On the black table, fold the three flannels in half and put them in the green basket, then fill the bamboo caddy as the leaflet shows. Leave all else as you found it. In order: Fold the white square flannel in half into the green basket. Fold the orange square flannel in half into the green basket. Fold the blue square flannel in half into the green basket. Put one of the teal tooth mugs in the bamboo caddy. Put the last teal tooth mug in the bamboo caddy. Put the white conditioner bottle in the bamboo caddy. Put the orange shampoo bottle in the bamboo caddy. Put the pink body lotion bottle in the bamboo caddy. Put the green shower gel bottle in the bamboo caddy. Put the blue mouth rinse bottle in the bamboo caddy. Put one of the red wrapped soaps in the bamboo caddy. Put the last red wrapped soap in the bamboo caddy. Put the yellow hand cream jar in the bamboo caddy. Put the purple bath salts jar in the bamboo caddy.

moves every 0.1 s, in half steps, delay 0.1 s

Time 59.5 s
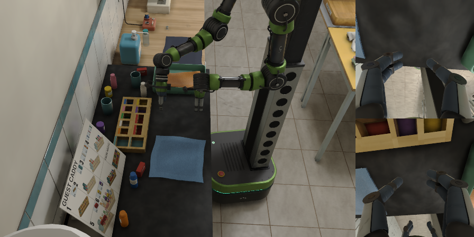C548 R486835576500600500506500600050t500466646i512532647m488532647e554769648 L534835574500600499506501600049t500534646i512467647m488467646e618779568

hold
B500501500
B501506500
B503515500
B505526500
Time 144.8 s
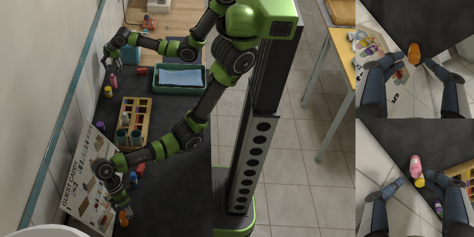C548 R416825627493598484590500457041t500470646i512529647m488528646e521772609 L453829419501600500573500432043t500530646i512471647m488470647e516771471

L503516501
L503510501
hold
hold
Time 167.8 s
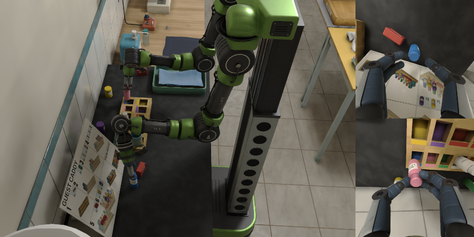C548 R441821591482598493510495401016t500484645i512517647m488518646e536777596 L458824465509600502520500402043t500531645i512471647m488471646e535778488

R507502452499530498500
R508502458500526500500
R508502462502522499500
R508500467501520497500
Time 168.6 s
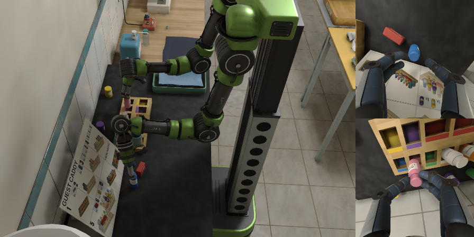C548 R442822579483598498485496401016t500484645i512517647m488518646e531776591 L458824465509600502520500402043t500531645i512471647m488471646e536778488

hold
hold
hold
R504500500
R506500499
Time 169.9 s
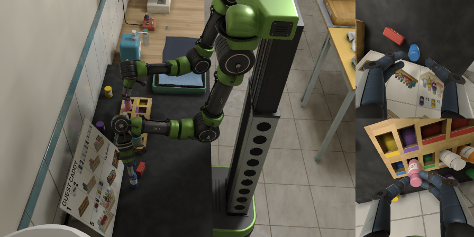C548 R443824578483599498482495402016t500484645i512516646m488517646e531776591 L458824465509600502520500402043t500531645i512471647m488471646e536778488

R503510501
R503512501
R503514501
R503514501
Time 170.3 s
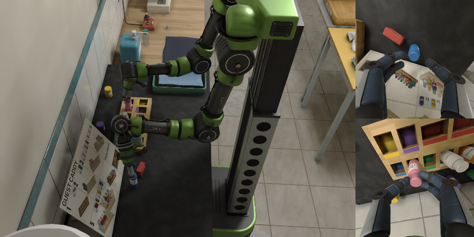C548 R443827578483599498482495402016t500484645i512516646m488517646e531776591 L458824465509600502520500402043t500531645i512471647m488471646e536778488

R503514501
R501514502
R501514502
R503512501
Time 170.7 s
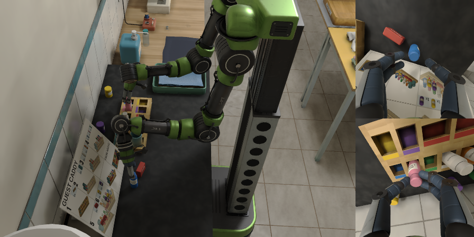C548 R443829578483599498482495402016t500484645i512516646m488517646e531776591 L458824465509600502520500402043t500531645i512471647m488471646e536778488

R502506499
hold
hold
hold
Rt500504499i500495499m500496499
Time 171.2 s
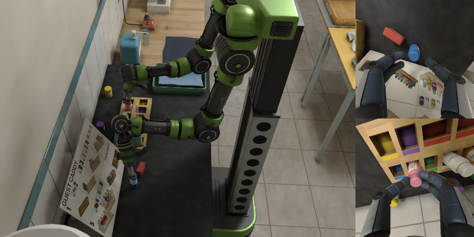C548 R443830578483599498482495402018t500482646i512517647m488518646e531776591 L458824465509600502520500402043t500531645i512471647m488471646e536778488

Rt500500501i500499500m500499500
Rt500498500i500502500m500502500
Rt500497500i500503500m500503500
Rt500497500i500504500m500504500
Rt500492500i500508500m500508500
Rt500492500m500506500
Ri500506500
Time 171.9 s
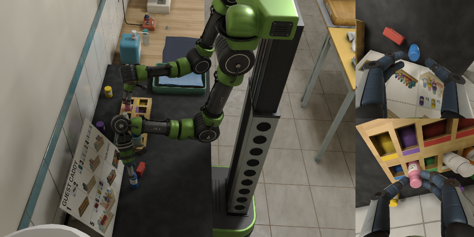C548 R443830578483599498482495402029t500477646i512522647m488524646e531776591 L458824465509600502520500402043t500531645i512471647m488471646e535778488

Ri500503500
hold
R503494501
R504484503500502500500
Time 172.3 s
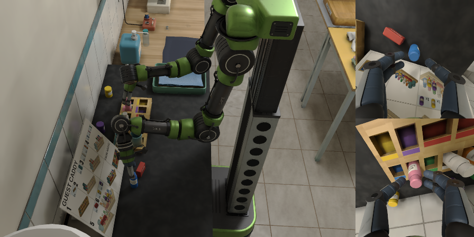C548 R443830578483599498482495402037t500473645i512526647m488526646e531776591 L458824465509600502520500402043t500531645i512471647m488471646e536778488

R504474503
R503468501
R499466498500498500500
R496466493500492500500
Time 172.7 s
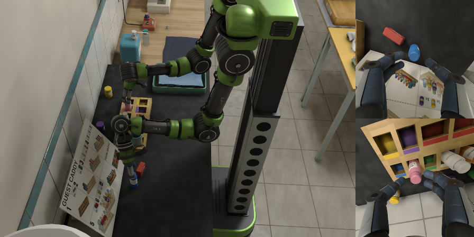C548 R444826578483599498481495402037t500473645i512526647m488526646e531776591 L458824465509600502520500402043t500531645i512471647m488471646e536778488

R487470484500484500500t500499500m500501500
R476478472501476502500
R467486458499470503500
R463492449500468504500
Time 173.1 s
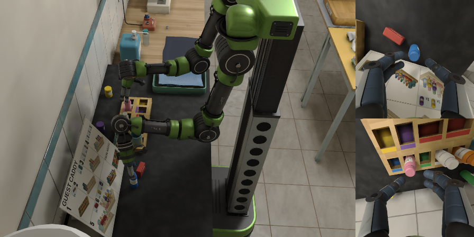C548 R441822574483598496491495401038t500472645i512526647m488527646e529775590 L458824465509600502520500402043t500531645i512471647m488471646e536778488

R457492443499466507500i500501500
R456492440498466510500
R454492436498464510500
R453492434497464508500
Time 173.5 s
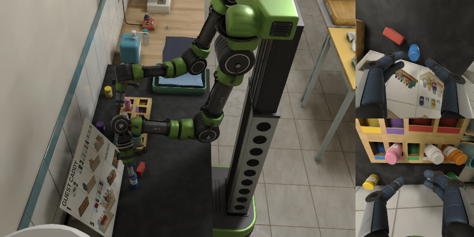C548 R432820563480598492514495401038t500472645i512527647m488527646e524773585 L458824465509600502520500402043t500531645i512471647m488471646e536778488

R454494432496464506500
R456496431496466505500
R460500431496468505500
R465502432495470503500
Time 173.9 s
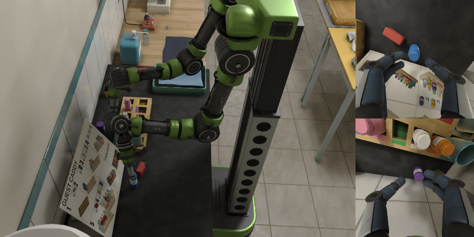C548 R424820551480597486534494406038t500472645i512527647m488527646e518769581 L458824465509600502520500402043t500531645i512471647m488471646e536778488

R471502434492472502500
R472502436492474502500
R473502439492478502500
R474502444495480503500
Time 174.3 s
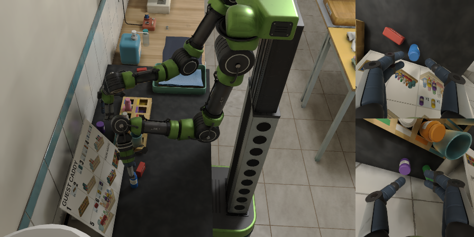C548 R419821540482596480547491413039t500472645i512527647m488527646e515766577 L458824465509600502520500402043t500531645i512471647m488471646e536778488

R475502447495484503500
R477504451496486502500
R481504454496488502500
R484506459498488501500
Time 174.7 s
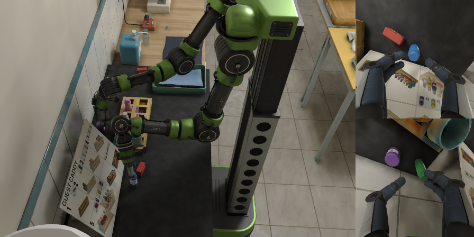C548 R414822530483595475557489418039t500472645i512527647m488527646e508761572 L458824465509600502520500402043t500531645i512471647m488471646e536778488

R489508465498490501500
R491506469499490498500
R493506474499492498500
R494506476499494498500
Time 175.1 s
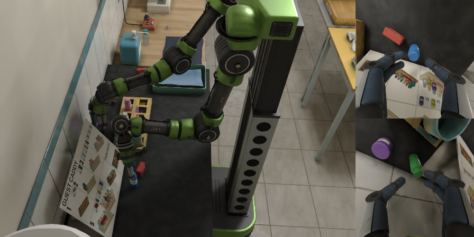C548 R411823523485595474561488422039t500472645i512527647m488527646e504757568 L458824465509600502520500402043t500531645i512471647m488471646e536778488

R498506483500496500500
R500502491
R502498499500498500500
hold
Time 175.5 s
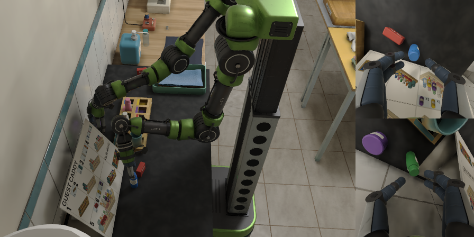C548 R411824521486595474563488423039t500472645i512527647m488527646e503755567 L458824465509600502520500402043t500531645i512471647m488471646e536778488

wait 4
R502498504
hold
hold
R504506503
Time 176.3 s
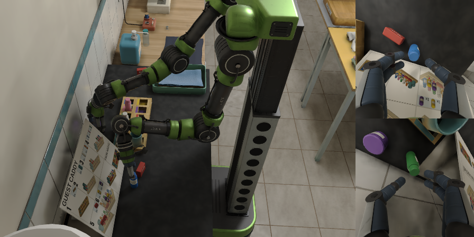C548 R411824521486595474563488423039t500472645i512527647m488527646e503755567 L458824465509600502520500402043t500531645i512471647m488471646e536778488

R504514503
R504522503
R504526503
R504526503
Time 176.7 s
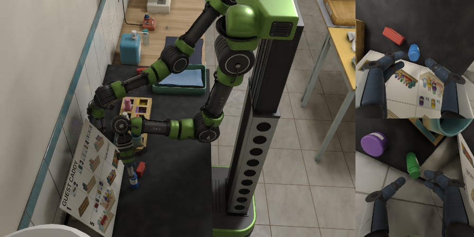C548 R411827521486595473563488423039t500472645i512527647m488527646e503755567 L458824465509600502520500402043t500531645i512471647m488471646e536778488

R505526504
R504520503
R504518503
hold
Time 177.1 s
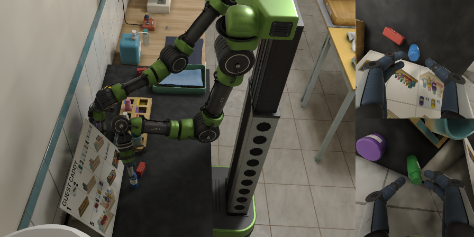C548 R411832522486595474563488423039t500472645i512527647m488527646e501753566 L458824465509600502520500402043t500531645i512471647m488471646e536778488

hold
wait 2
Rt500505500i500495500m500496500
hold
Rt500505500i500495500m500496500
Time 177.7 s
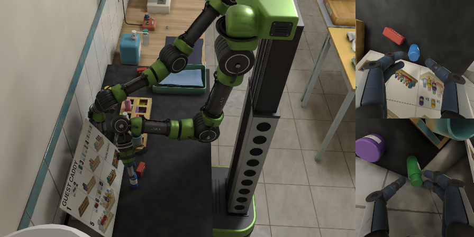C548 R411832521486595474563488423033t500475645i512524647m488525646e501753566 L458824465509600502520500402043t500531645i512471647m488471646e536778488

Rt500505500i500495500m500496500
Rt500505500i500495500m500496500
Rt500505500i500495500m500496500
Rt500505500i500494500m500496500
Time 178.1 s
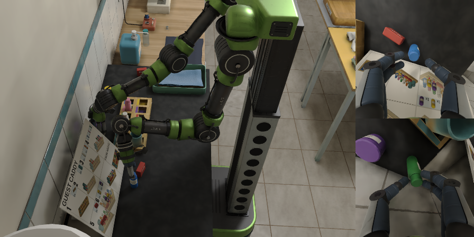C548 R411832521486595474563488423022t500481645i512519647m488520646e501753566 L458824465509600502520500402043t500531645i512471647m488471646e536778488

Rt500505500i500494500m500496500
Rt500501500i500499500m500496500
Rt500502499i500498499m500499500
Rt500506498i500495498m500497499
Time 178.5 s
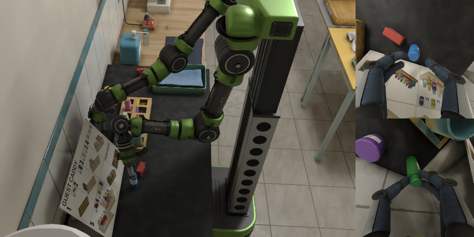C548 R411832521486595474563488423019t500482646i512517647m488518647e501753566 L458824465509600502520500402043t500531645i512471647m488471646e536778488

Rt500510496i500492497m500494498
Rt500509497
Rt500509497
Ri500492497m500494498
Rm500493498
hold
Rt500509497
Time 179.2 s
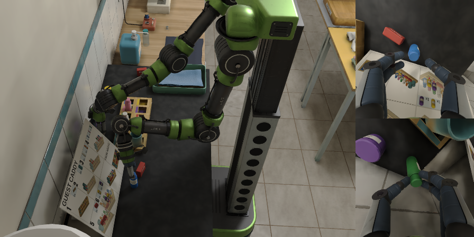C548 R411832521486595474563488423017t500484645i512516647m488518646e501753566 L458824465509600502520500402043t500531645i512471647m488471646e536778488

R502492504
R502484504i500491497
R503474505
R505466506
R507460510
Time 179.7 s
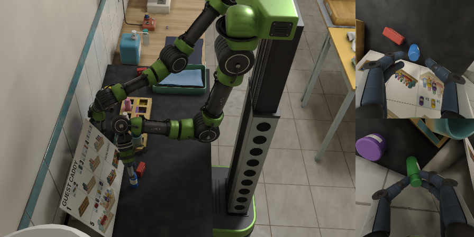C548 R411830522486595473563488423016t500484645i512516647m488518646e502755567 L458824465509600502520500402043t500531645i512471647m488471646e536778488

R509456513
R512452519500498500500
R515452526499496498500
R521454536499492498500
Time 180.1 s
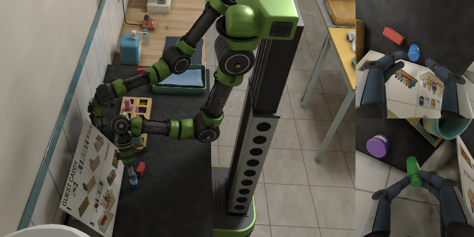C548 R412823523486595474563488423016t500484645i512516647m488518646e505757569 L458824465509600502520500402043t500531645i512471647m488471646e536778488

R524458546499484498500
R525464557499476498500
R520470566497466499500
R518478574498462501500
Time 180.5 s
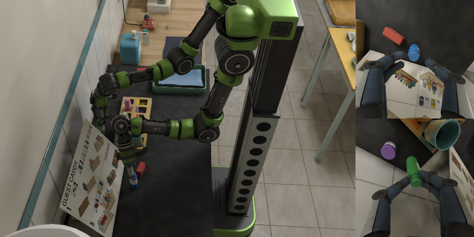C548 R416816531490595472571487431016t500484645i512516647m488518646e511764576 L458824465509600502520500402043t500531645i512471647m488471646e536778488

R516486579498458501500
R519494580501458502500
R521502581502456499500
R525508579502456499500
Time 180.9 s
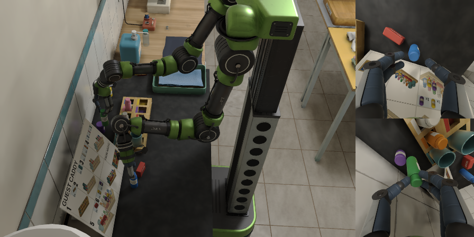C548 R419814545497595470586487450016t500484645i512516647m488518646e516769585 L458824465509600502520500402043t500531645i512471647m488471646e536778488

R522512578502458499500
R523514576502458499500
R523514571500458500500
R532516558498458501500
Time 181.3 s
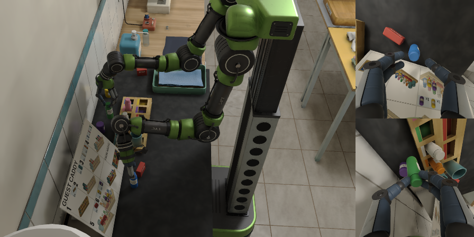C548 R422816558506596471595486473016t500484645i512516647m488518646e520772591 L458824465509600502520500402043t500531645i512471647m488471646e536778488

R542518539498460501500
R551518521499468503500
R549514508501476502500
R547512505500484500500
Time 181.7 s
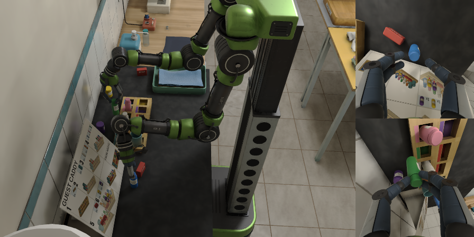C548 R429819564511595472599487495016t500484645i512516647m488518646e526774594 L458824465509600502520500402043t500531645i512471647m488471646e536778488

R542510503500490500500
R538510503500494500500m500492497
R533508503500494500500
R529506503
